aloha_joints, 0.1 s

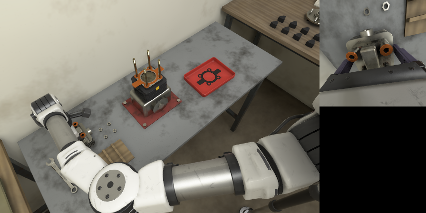R joints -65 80 99 63 95 76 90, 773 342 746, 1 0 -100, -100 0 -1, 110. Torso joints 644. Base. Camera 305 287 1458, 45 -32 -84, -63 -77 -4
[-1.132, 1.389, 1.735, 1.099, 1.661, 1.334, 1.579, 1.00, 0.644, 0.000, 0.000, 0.000]

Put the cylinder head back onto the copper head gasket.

[-1.128, 1.377, 1.742, 1.088, 1.668, 1.320, 1.583, 1.00, 0.644, 0.000, 0.000, 0.000]
